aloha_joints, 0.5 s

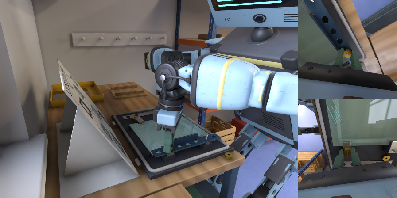R joints 116 41 -77 124 -91 99 161, 418 -150 54, 0 1 -100, 98 20 0, 22. L joints 128 21 -93 86 94 -89 -159, 559 77 58, 1 0 -100, 70 72 1, 22. Torso joints 309. Base. Camera 812 467 372, -41 -84 -35, -90 43 1
[2.235, 0.363, -1.619, 1.500, 1.641, -1.557, -2.779, 0.20, 2.016, 0.713, -1.351, 2.163, -1.580, 1.730, 2.811, 0.20, 0.309, 0.000, 0.000, 0.000]

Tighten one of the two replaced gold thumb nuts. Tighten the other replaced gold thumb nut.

[2.237, 0.359, -1.621, 1.500, 1.637, -1.563, -2.793, 0.34, 2.017, 0.714, -1.350, 2.165, -1.579, 1.730, 2.823, 0.34, 0.309, 0.000, 0.000, 0.000]
